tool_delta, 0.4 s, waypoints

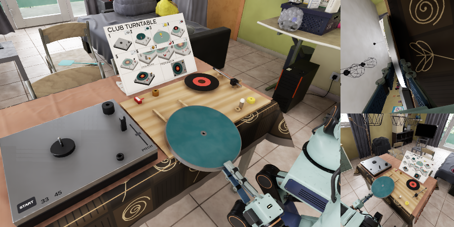R 207 591 442, -50 -19 84, -12 98 15, 19. Base. Camera 583, 1 63 78, 100 -2 0

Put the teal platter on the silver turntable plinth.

R500499512502499500510
